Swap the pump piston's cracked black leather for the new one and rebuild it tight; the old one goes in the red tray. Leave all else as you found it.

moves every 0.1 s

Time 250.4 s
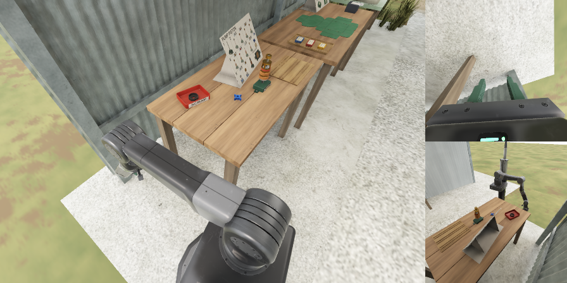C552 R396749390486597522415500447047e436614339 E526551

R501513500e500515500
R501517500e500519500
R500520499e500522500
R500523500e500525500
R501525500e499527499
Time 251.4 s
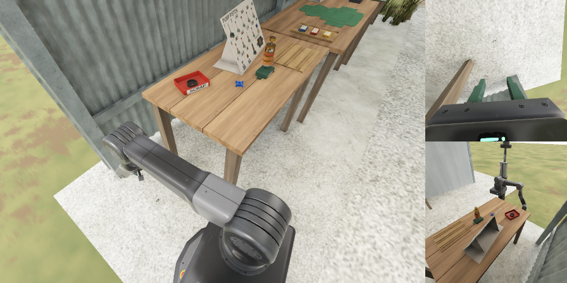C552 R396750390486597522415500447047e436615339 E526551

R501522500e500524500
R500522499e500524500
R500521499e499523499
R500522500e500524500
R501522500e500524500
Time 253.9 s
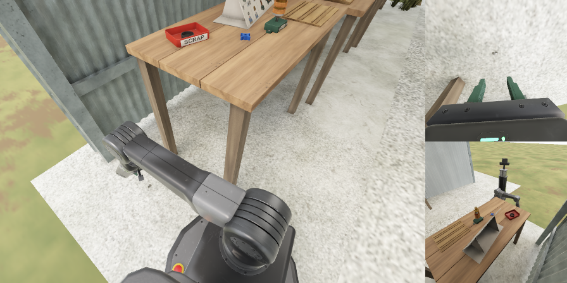C552 R396750390486597522415500447047e436614339 E526551

R500523499e500525500
R500520499e500522500
R500517500e500519500
R500514500e500516500
R501512500e499514500
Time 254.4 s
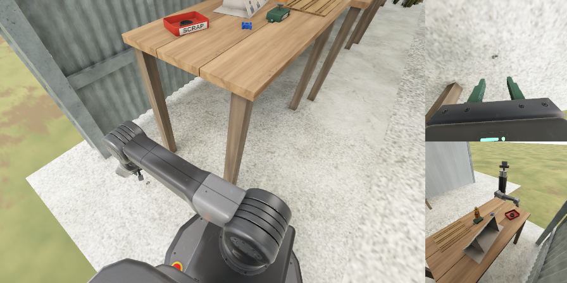C552 R396749390486597522415500447047e436614339 E526551

R500509500e500511500
R501506500
R500503500
hold
hold
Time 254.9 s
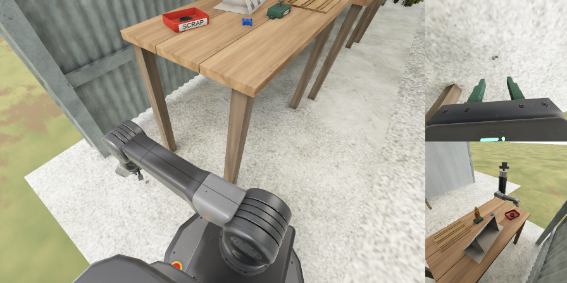C552 R396749390486597522415500447047e436615339 E526551

hold
E427500
hold
hold
hold
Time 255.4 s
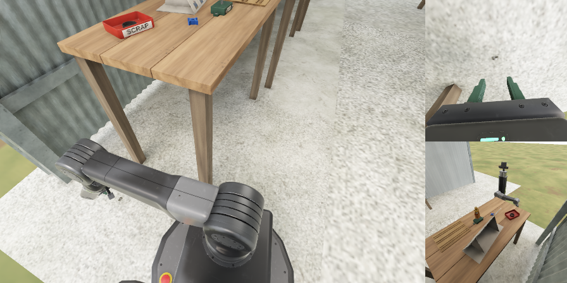C552 R360749361481597518431500428047e411615320 E512551

hold
hold
hold
R501503500e500504500
R501510500e500511500
R501518500e500519500
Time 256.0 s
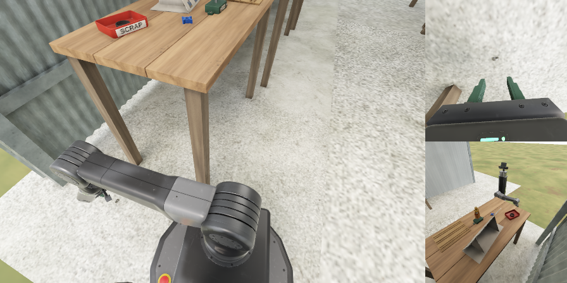C552 R359749359481597517432500427047e410614319 E511551

R500524500e500526500
R500528500e500530500
R500526500e500528500
R500522500e500524500
R500519500e499521499
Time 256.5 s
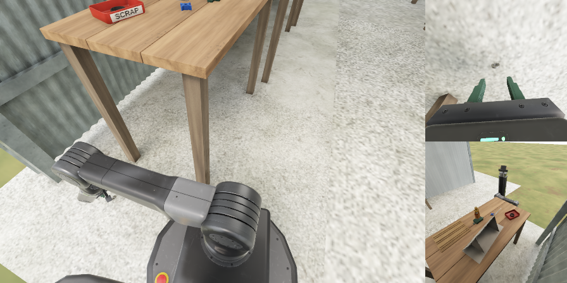C552 R359750359481597517432500427047e410616319 E511551

R500515500e499518499
R500508500
hold
hold
hold
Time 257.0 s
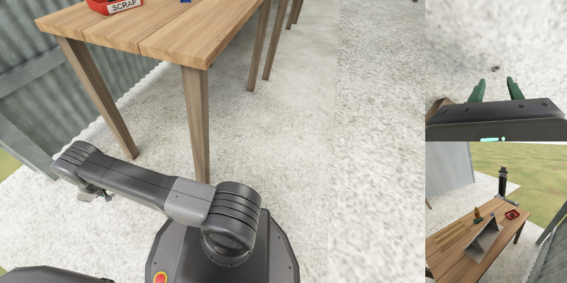C552 R359749359481597517432500427047e410615319 E511551

hold
R500503500499500498500
R499508501497500496500
R499515502494500493500
R499521502491501491500
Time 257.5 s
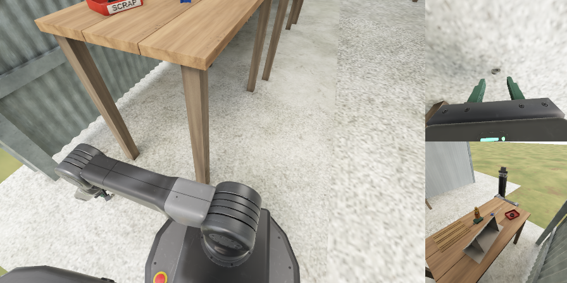C552 R359753359487598513432501427047e410620320 E511551

R499526500491501492500
R499528500494500494500
R500523500497500497500
R500515501
R500506501
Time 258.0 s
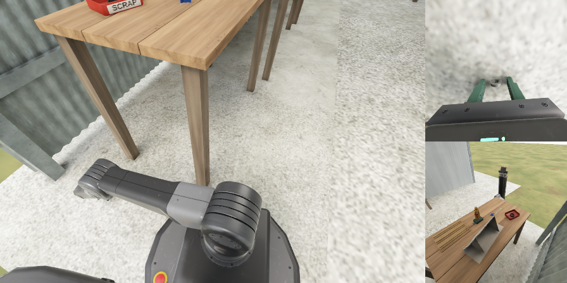C552 R358765359496600504431500428047e414640321 E511551

hold
hold
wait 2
R500500499
R499500499
hold
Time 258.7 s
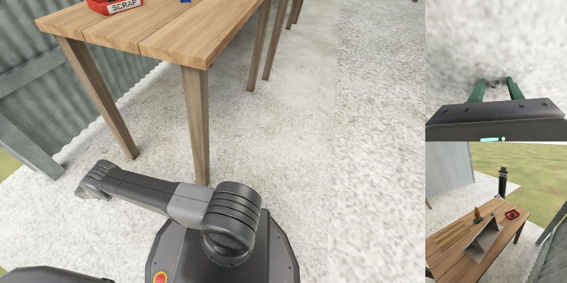C552 R358766359496600504431500428047e414641321 E511551

hold
hold
R500499500500500500460
R500499500500500500460
R500499500500500500460
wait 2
R500499500500500500474
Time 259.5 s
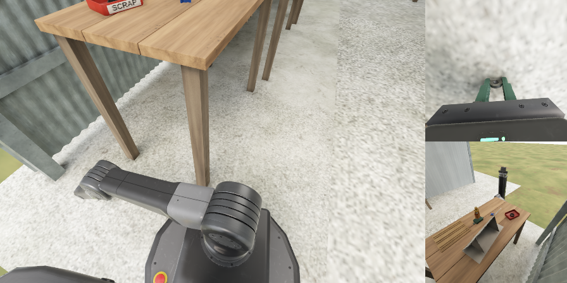C552 R358766359496600504431500428025e414641321 E511551

hold
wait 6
R501495500
R501490500e500491500
R500484500e500487500
R499480500e500483500
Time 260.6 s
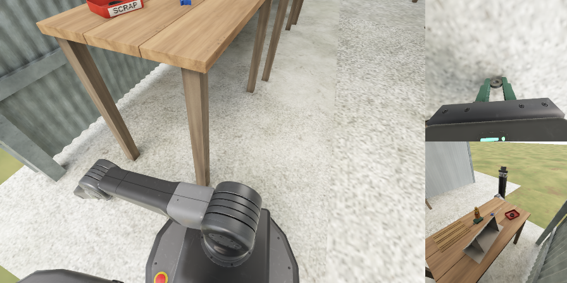C552 R358765359496600504431500428025e414640321 E511551

R500477500e499478500
R500476500e499477500
R500478500e500481500
R501480499e501482500
R501479500e501481500
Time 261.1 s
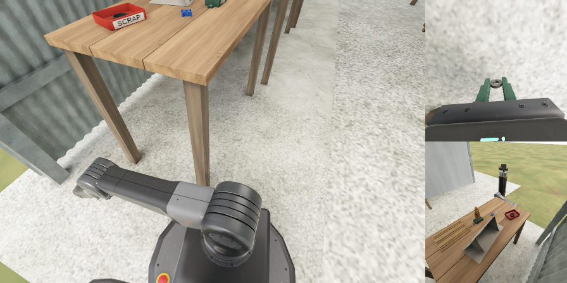C552 R358763359496600504431500428025e413637321 E511551

R500478500e500481500
R500479500e500482500
R500480500e501483500
R501479500e501482500
R501476500e500478500
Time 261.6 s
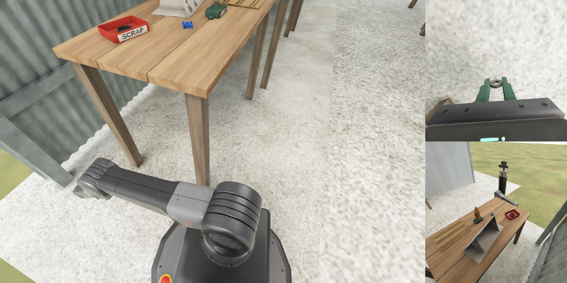C552 R358764359496600504431500428025e413638321 E511551

R500476500e500479500
R500477500e500480500
R500480499e501482500
R500480500e501483500
R500478500e500481500
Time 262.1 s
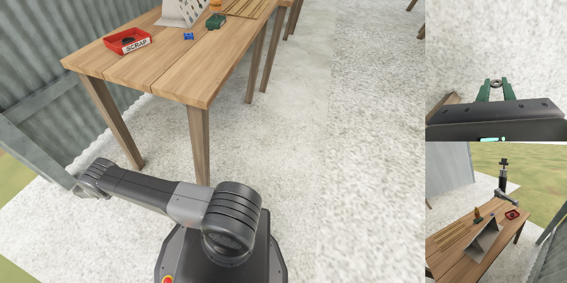C552 R358764359496600504431500428025e413638321 E511551

R500478500e500481500
R501479500e500482500
R501479500e501481500
R500478500e500481500
R500480499e500483500
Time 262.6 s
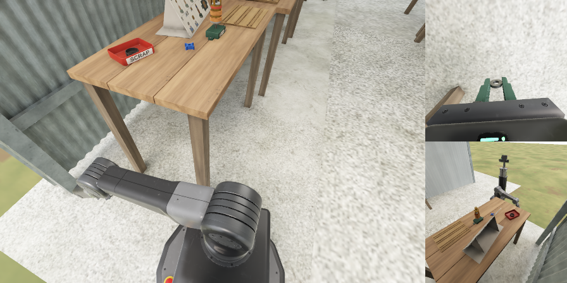C552 R358763359496600504431500428025e413637321 E511551

R501482499e501485500
R501480500e501483500
R500480500e501484500
R500483500e502488499
R501489500e502492499
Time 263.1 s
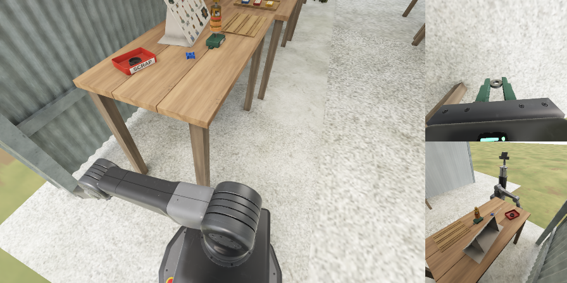C552 R358765359496600504431500428025e414640321 E511551

R500493500
hold
hold
hold
R501498500
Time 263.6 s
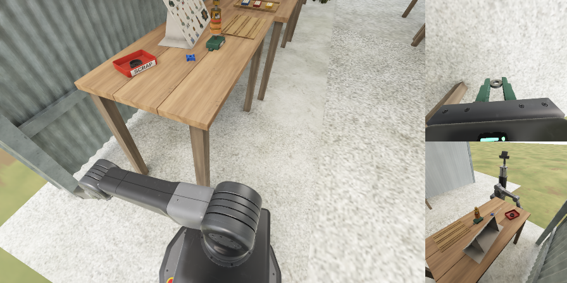C552 R358765359496600504431500428025e414640321 E511551

R503493499500501500500
R505485499500502500500
R509473497501504501500
R515463495501506501500
R518454494501507500500
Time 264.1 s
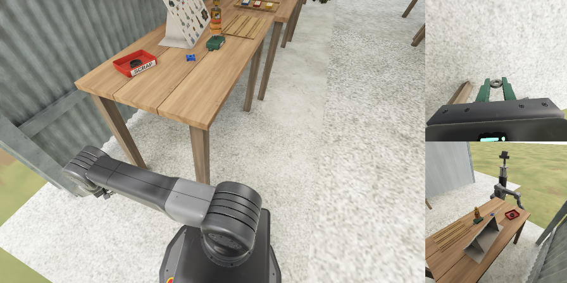C552 R363753358495600505426500433025e411623321 E511551

R519451494501508500500
R520450493501508500500
R520450493501508500500
R520450494501508500500
R520450495502508501500
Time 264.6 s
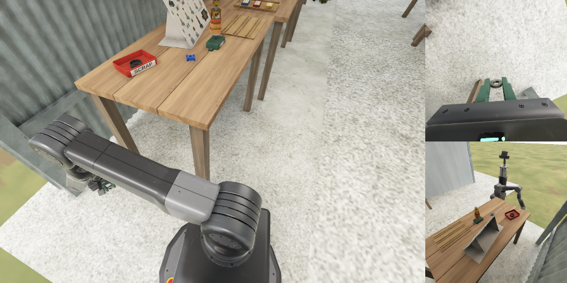C552 R373726354495600508417500444025e413591320 E511551

R520449495503508501500
R521449495503507501500
R521450496503507501500
R520450496503507501500
R520450497504506501500
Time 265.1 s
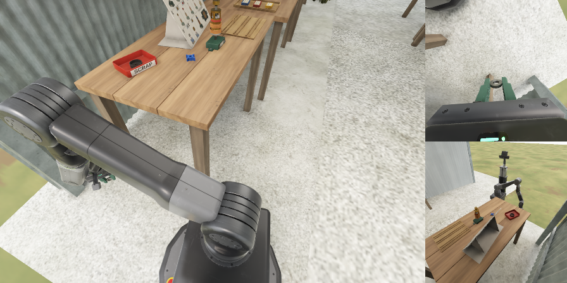C552 R384699352494599515410501456025e422564316 E511551

R521450497505505501500
R521450498505506502500
R521450498506506502500
R521450499506505502500
R521450499506504502500
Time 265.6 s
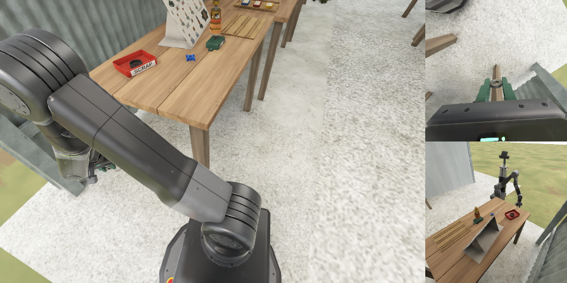C552 R395673352492596526406501465025e438540309 E511551

R522450500507504502500
R522451500508504502500
R522451501508504503500
R522450502508504503500
R522449502509504503500
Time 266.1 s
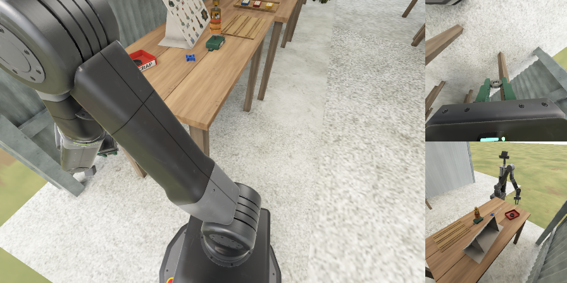C552 R406646352489591540404501472025e459522302 E511551

R522449502509503502500
R522450502510503502500
R522450503510503503500
R523450503511502503500
R523449504511502502500
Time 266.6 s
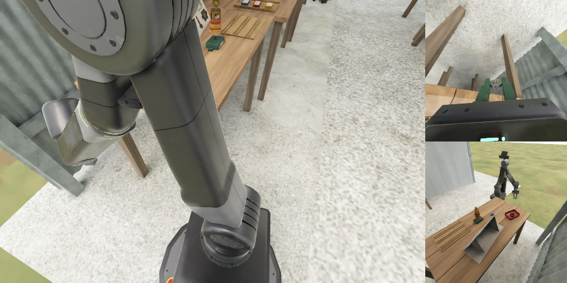C552 R418619353487581557403501477025e484510293 E511551

R523449504511502502500
R522450504511502503500
R521453504511502503500
R519458503510502502500
R514469502507502501500
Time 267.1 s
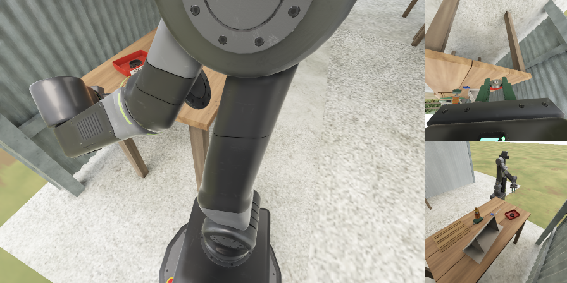C552 R428595355486569571402500480025e507506287 E511551

R509481501504501501500
R504491501
hold
hold
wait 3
R501500501
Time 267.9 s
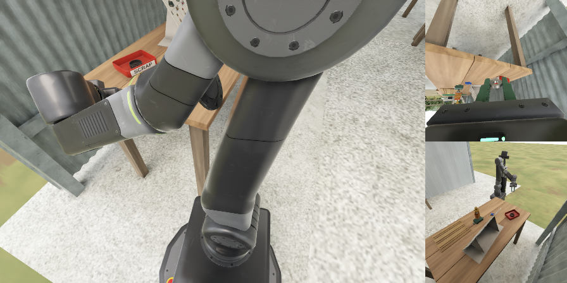C552 R430591355486567573402500480025e512506285 E511551

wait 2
R501500500
hold
R501500500
B502498501
B506495503
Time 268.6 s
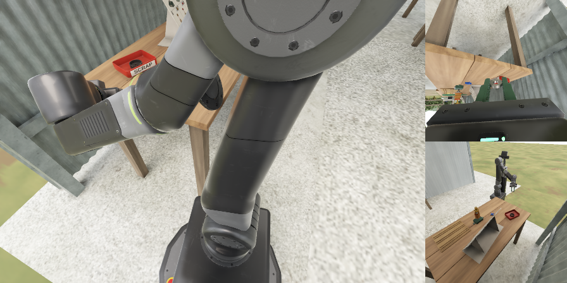C552 R430592356486567573402500480025e512506285 E511551

B511491506
B515488509
B519484511
B524481513
B528478516
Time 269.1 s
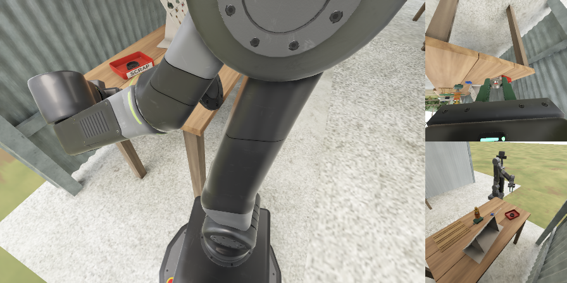C552 R430591356486567573402500480025e510506284 E511551

B532475518
B535472520
B539469522
B542466524
B546464525
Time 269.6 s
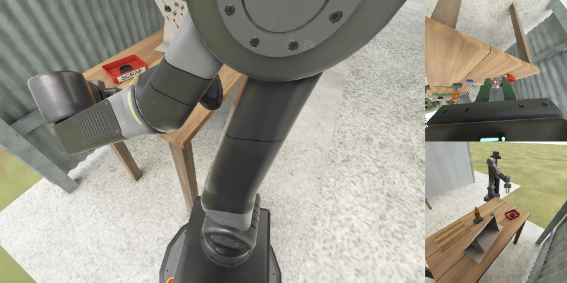C552 R430592356486567573402500480025e509506284 E511551

B549462527
B551460528
B553458530
B555457531
B557456532
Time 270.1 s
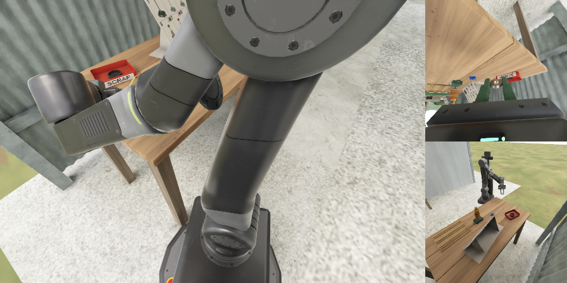C552 R430592356486567573402500480025e509506283 E511551

B558455532
B559454533
B559454533
B560453533
B560453533
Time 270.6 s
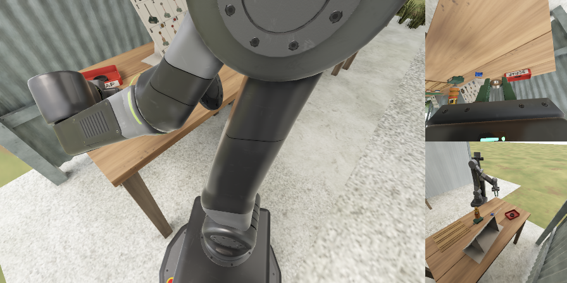C552 R430592356486567573402500480025e509506283 E511551

B559454533
B558455533
B557456532
B556457531
B554458530
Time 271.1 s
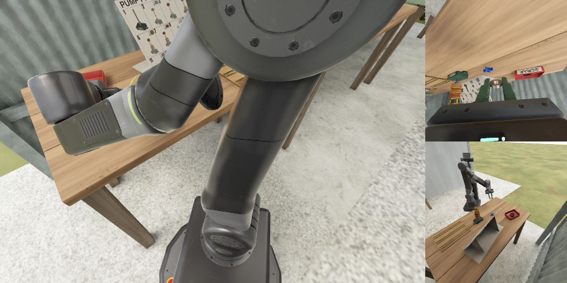C552 R430592356486567573402500480025e509506283 E511551

B552459529
B549461527
B546464526
B543466524
B540468523
